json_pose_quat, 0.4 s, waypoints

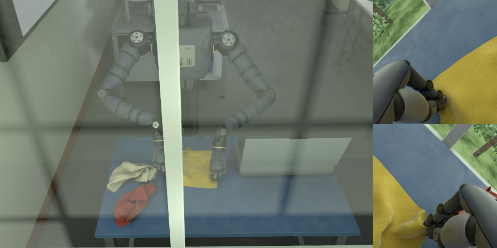R 562 -65 47, 0 0 -100, 99 15 0, 0, tips 14 41 124, 23 48 125, 6 45 123, -10 43 56, -22 42 51. L 570 160 15, 3 0 -100, -100 9 -3, 0, tips 16 -44 124, 25 -48 125, 7 -46 124, -10 -40 60, -21 -40 53. Base. Camera 1815 107 1272, -80 -4 -60, -4 100 -2
{"right": {"position": [0.562, -0.065, 0.047], "rotation": [0.000, 0.651, 0.759, -0.001], "gripper": 0.000, "thumb": [0.014, 0.041, 0.124], "index": [0.023, 0.048, 0.125], "middle": [0.006, 0.045, 0.123], "ring": [-0.010, 0.043, 0.056], "little": [-0.022, 0.042, 0.051]}, "left": {"position": [0.570, 0.160, 0.015], "rotation": [0.011, -0.675, 0.738, -0.010], "gripper": 0.000, "thumb": [0.016, -0.044, 0.124], "index": [0.025, -0.048, 0.125], "middle": [0.007, -0.046, 0.124], "ring": [-0.010, -0.040, 0.060], "little": [-0.021, -0.040, 0.053]}, "base": [0.000, 0.000, 0.000]}

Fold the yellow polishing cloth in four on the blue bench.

{"right": {"position": [0.562, -0.065, 0.046], "thumb": [0.018, 0.069, 0.111], "index": [0.019, 0.034, 0.119], "middle": [0.004, 0.036, 0.117], "little": [-0.021, 0.042, 0.051]}, "left": {"position": [0.572, 0.160, 0.027], "rotation": [0.011, -0.677, 0.736, -0.010], "gripper": 0.045, "thumb": [0.015, -0.017, 0.125], "index": [0.024, -0.077, 0.125], "middle": [0.007, -0.076, 0.125], "ring": [-0.010, -0.040, 0.065], "little": [-0.021, -0.040, 0.058]}}
